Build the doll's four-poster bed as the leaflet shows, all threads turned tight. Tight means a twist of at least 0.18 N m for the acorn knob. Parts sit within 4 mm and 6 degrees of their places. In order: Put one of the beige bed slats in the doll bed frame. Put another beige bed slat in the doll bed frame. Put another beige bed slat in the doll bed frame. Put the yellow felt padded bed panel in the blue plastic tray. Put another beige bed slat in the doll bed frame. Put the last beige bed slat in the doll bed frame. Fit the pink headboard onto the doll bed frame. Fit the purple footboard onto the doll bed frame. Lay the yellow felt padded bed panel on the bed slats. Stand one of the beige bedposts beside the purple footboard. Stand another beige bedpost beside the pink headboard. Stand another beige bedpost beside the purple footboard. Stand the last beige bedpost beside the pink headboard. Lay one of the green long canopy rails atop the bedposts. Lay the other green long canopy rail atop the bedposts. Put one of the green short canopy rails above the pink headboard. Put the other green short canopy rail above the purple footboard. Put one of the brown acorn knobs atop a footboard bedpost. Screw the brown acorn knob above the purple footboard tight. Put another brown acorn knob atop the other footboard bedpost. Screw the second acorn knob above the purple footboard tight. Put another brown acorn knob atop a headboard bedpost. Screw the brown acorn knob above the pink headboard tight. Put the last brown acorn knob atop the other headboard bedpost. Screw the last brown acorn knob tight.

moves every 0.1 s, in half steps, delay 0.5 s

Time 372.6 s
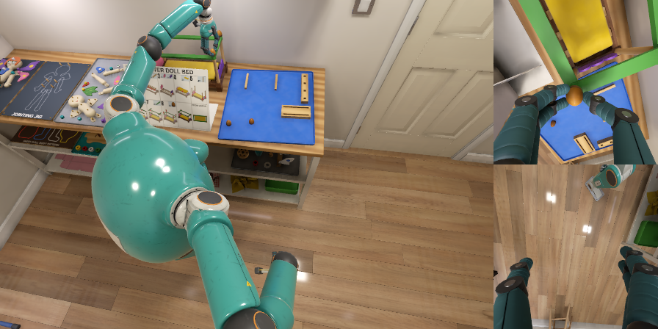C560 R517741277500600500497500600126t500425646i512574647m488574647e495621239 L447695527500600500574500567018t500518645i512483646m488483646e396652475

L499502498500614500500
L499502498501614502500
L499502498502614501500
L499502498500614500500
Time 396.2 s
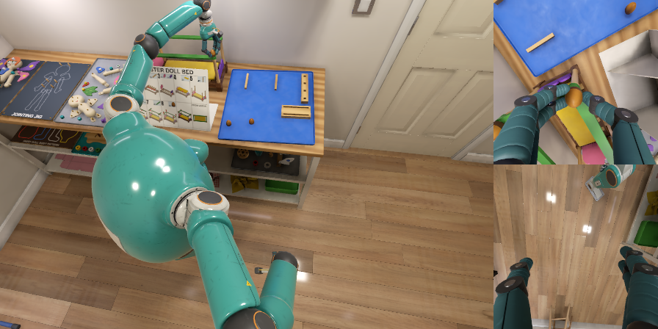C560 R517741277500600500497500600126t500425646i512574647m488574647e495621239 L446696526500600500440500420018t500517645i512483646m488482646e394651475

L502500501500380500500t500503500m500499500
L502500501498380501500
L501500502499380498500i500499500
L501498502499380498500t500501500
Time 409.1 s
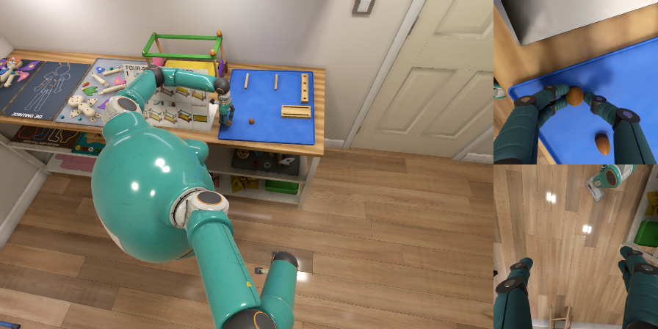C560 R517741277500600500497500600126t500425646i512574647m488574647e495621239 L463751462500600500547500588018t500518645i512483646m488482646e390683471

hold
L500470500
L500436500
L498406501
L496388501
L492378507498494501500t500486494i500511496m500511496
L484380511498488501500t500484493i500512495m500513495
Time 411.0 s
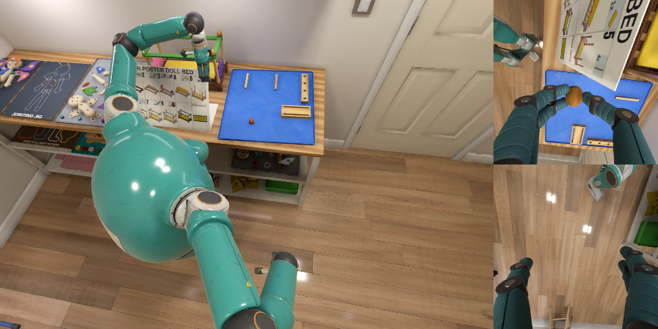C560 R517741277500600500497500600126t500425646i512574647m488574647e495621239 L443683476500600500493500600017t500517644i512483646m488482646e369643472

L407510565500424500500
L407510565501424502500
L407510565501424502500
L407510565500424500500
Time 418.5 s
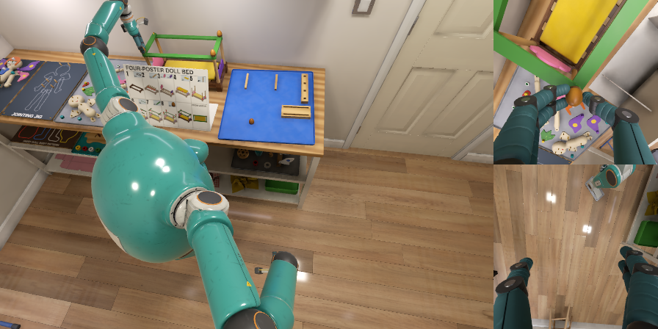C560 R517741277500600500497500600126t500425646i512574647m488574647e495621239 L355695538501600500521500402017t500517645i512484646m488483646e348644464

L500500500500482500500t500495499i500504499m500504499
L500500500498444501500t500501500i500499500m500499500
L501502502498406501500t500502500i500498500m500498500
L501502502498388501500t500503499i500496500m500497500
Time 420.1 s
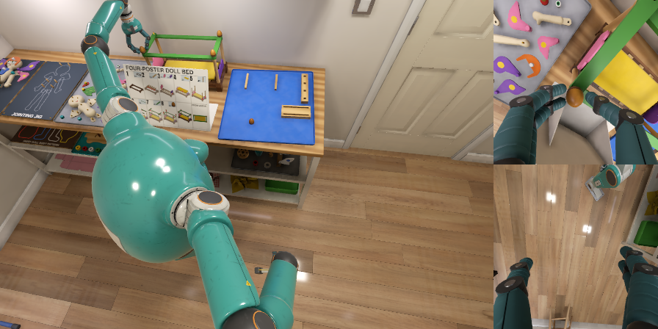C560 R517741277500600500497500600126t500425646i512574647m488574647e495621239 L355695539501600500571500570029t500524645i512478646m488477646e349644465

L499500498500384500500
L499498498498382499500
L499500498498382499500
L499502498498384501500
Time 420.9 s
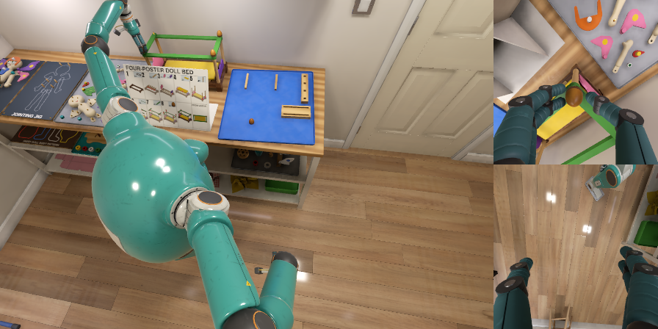C560 R517741277500600500497500600126t500425646i512574647m488574647e495621239 L354695539501600500425501566029t500524645i512477646m488477646e349644465

L501500498498384499500
L501500498498384499500
L500500500498390501500
L502500499500430500500
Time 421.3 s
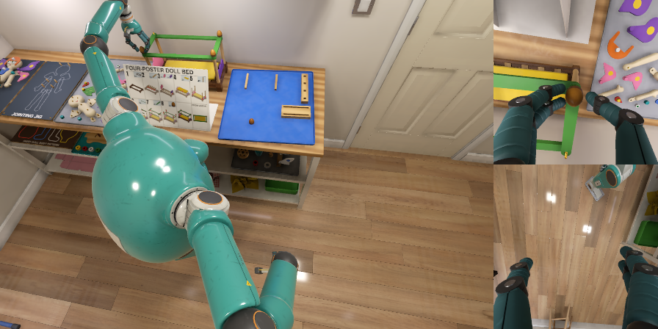C560 R517741277500600500497500600126t500425646i512574647m488574647e495621239 L354695538500600500401500485029t500524645i512477646m488477646e348643464

hold
hold
hold
Lt500496500i500503500m500503500
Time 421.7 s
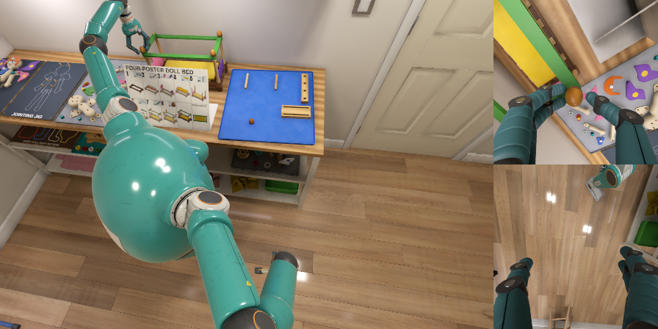C560 R517741277500600500497500600126t500425646i512574647m488574647e495621239 L355695538500600500446500416029t500524645i512477646m488477646e348643464

L500500500500504500500t500495500i500504500m500504500
L498500501500508500500
L498500499500520500500t500496500i500504500m500504500
L498500501500558500500t500499500i500499500m500500501
L498500501500596500500t500488496i500508498m500508498
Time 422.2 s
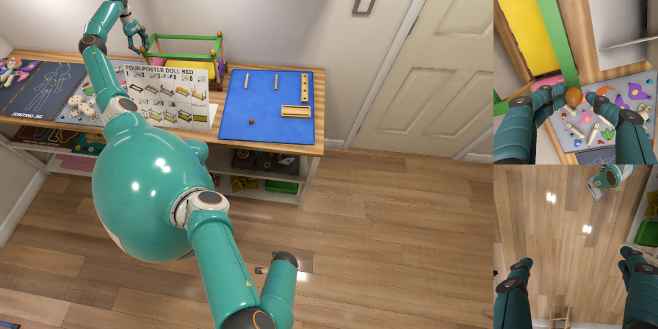C560 R517741277500600500497500600126t500425646i512574647m488574647e495621239 L355695538500600500455500411027t500522645i512478646m488478646e348642464

L499500502502612499500t500478490i500516494m500516494
L499500502502614499500t500474487i500521492m500520491
L499500502502616501500t500479489i500517493m500518492
L499498502502618501500t500480491i500517494m500518493
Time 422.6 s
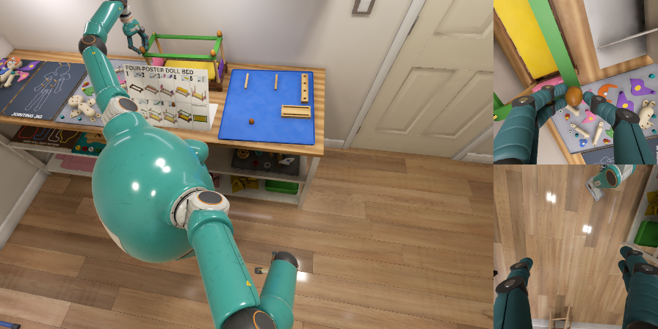C560 R517741277500600500497500600126t500425646i512574647m488574647e495621239 L354695538500600500437500422021t500519646i512480646m488481647e348643464

L499498502502618499500t500482492i500515495m500516494
L499498502500616500500t500483492
L501498502502616501500t500483493i500514495
L501500502502616501500t500484493m500515494
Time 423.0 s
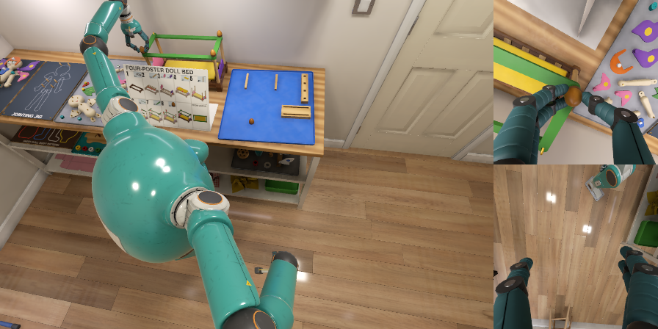C560 R517741277500600500497500600126t500425646i512574647m488574647e495621239 L354695539500600500400500507016t500516644i512482646m488482646e348643464

L500500500502616499500t500485494m500514495
L500500500500616500500i500513496e504498499
L500500500500616500500t500486494i500512496
L501500502502616499500m500513495
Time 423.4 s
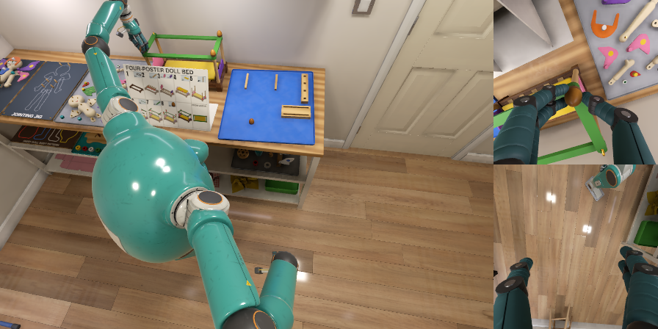C560 R517741277500600500497500600126t500425646i512574647m488574647e495621239 L354695539500600500441500581017t500516645i512482646m488482646e349644465

L500500500502618501500t500487494i500511496
L500500500502618501500t500487495m500512496
L499500498502616499500i500510497
L499500498502616499500
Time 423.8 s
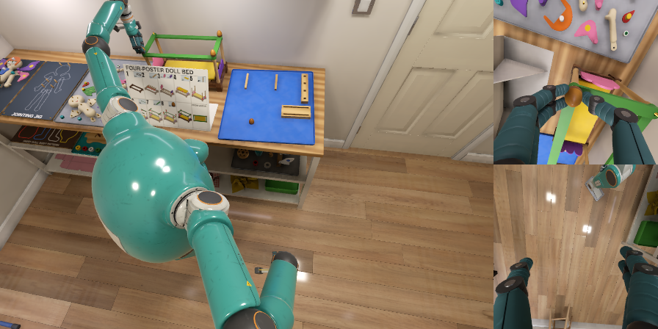C560 R517741277500600500497500600126t500425646i512574647m488574647e495621239 L355695539501600500513500599017t500516645i512482646m488482646e350644465

L499500498502616499500
L499500498502616499500
L499500498502618501500
L499500498502618501500t500487495i500509497m500511496
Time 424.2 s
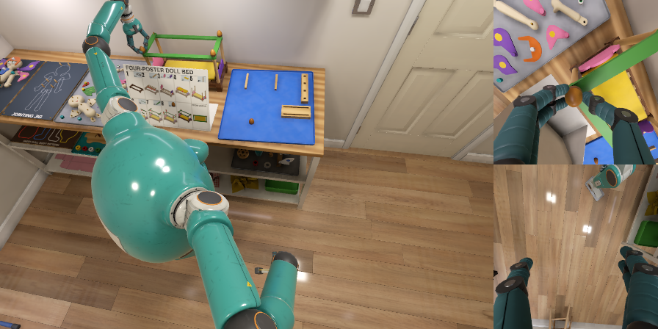C560 R517741277500600500497500600126t500425646i512574647m488574647e495621239 L355695539501600500584500554017t500517645i512483646m488482646e349644465

L499500498500616500500
L499500498500616500500t500488495i500508497m500510496
L499500498502616499500
L497500497502608499500
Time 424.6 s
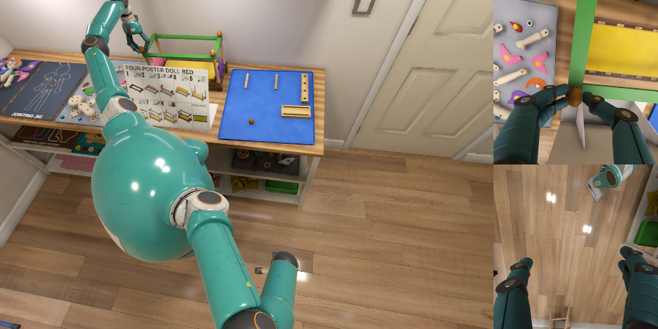C560 R517741277500600500497500600126t500425646i512574647m488574647e495621239 L355695539500600500596500471017t500517645i512483646m488482646e348644464

L498500499500570500500i500509497
L500500500500526500500t500487495m500511496
Li500510496m500512496
hold
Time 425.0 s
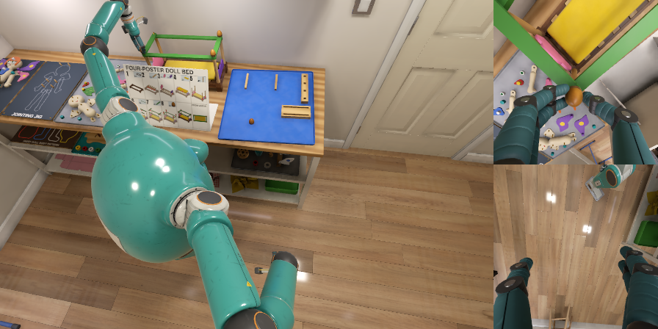C560 R517741277500600500497500600126t500425646i512574647m488574647e495621239 L355695538500600500540500408017t500517645i512483646m488482646e348644464

Lt500490496i500508497m500509497
L500500500500494500500t500496499i500502499m500503499
L501500502500482500500t500501500i500499500m500499500
L501500502500444500500t500502500i500498500m500498500
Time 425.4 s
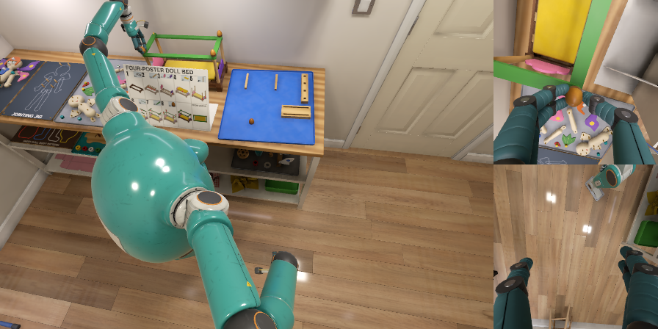C560 R517741277500600500497500600126t500425646i512574647m488574647e495621239 L355695538501600500510500400017t500517645i512483646m488482646e348644464

L501500502498406501500t500503500i500497500m500497500
L501500502498388501500t500503500i500496500m500496500
L502500501498384501500m500498500
L501500502500382500500i500499500
L499500502500382500500t500502500
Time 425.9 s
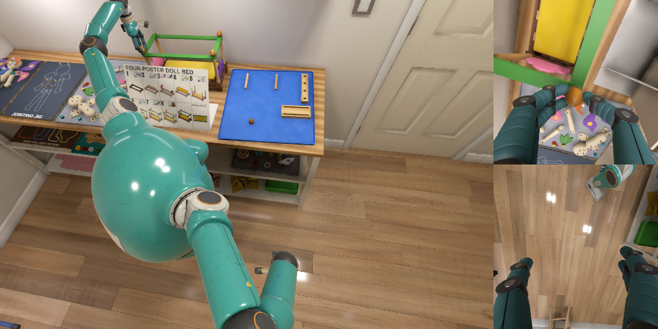C560 R517741277500600500497500600126t500425646i512574647m488574647e495621239 L355695538500600500529500404021t500519645i512481646m488481646e348644464

L499500502498384499500i500500501
L501500502498384499500m500499500
L499500502498382501500t500501500i500499500
L498498501498382501500e502490499
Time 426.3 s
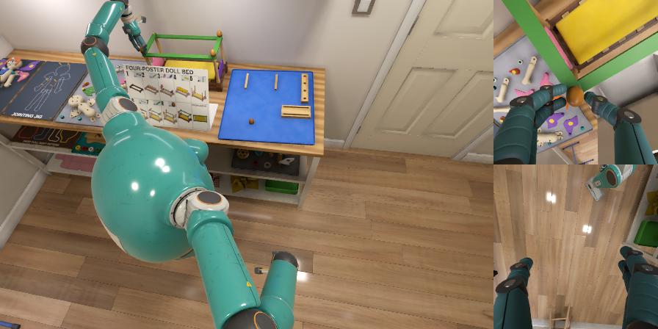C560 R517741277500600500497500600126t500425646i512574647m488574647e495621239 L355695539500600500586500449027t500522646i512478646m488478646e348644465

L498500501498384501500
L498498501500384500500
L498500501500384500500
L498500499498384501500
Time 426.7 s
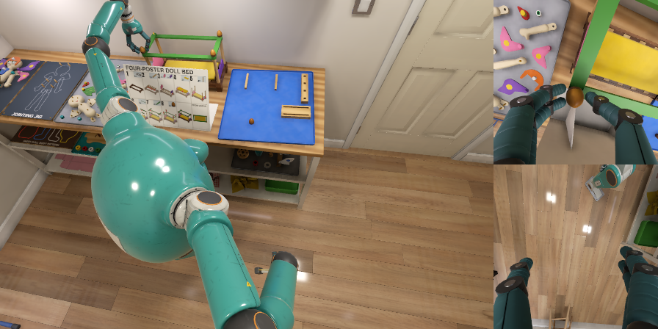C560 R517741277500600500497500600126t500425646i512574647m488574647e495621239 L355695539501600500594499534028t500523646i512478647m488478646e349645465

L498502499498382501500
L499500498498382501500
L499500498498384499500
L499500498499384498500
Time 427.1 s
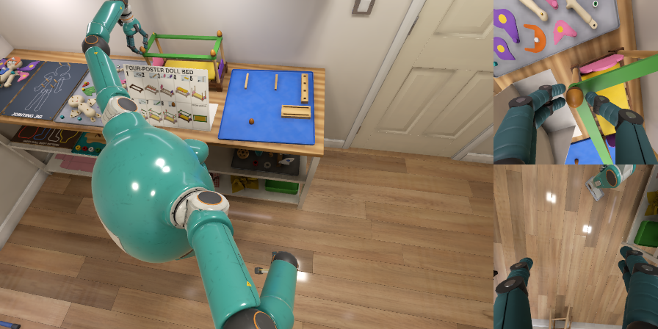C560 R517741277500600500497500600126t500425646i512574647m488574647e495621239 L355695539501600500535500594029t500524646i512477646m488477646e349643465

L498500499498384501500
L499498498498382501500
L501500498498382501500
L499500498498384501500
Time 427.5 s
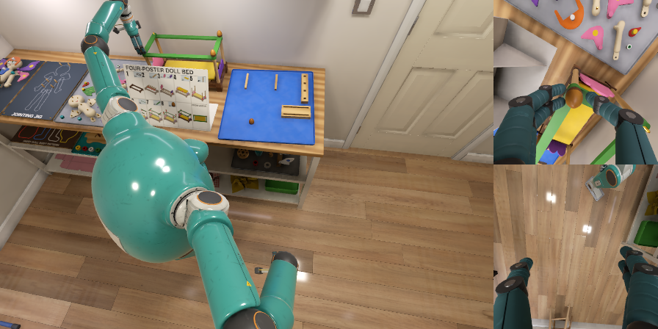C560 R517741277500600500497500600126t500425646i512574647m488574647e495621239 L354695539500600500450500587029t500524646i512477646m488477646e349643465

L501500498498384501500
L501500498500382500500
L502500499500382500500
L502500499499392498500
